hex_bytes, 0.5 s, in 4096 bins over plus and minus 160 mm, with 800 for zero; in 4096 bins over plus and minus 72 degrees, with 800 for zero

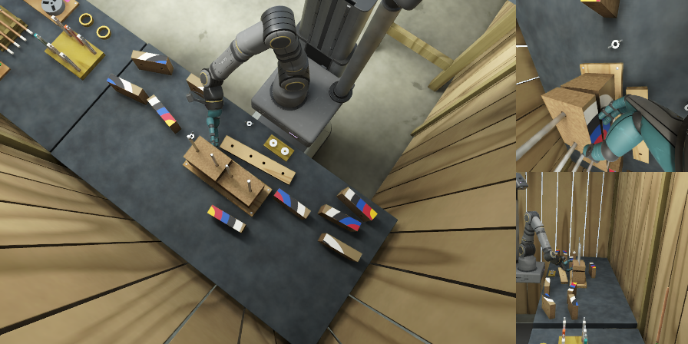R -150 1137 329, 7 -4 -100, -3 100 -4, 46, tips 12 10 104, 18 69 105, 3 68 105. Base. Camera 1296, 0 98 19, 100 0 0

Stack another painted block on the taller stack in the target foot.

6EE53F81585B8758E55258008008008017E9802800800800800800800
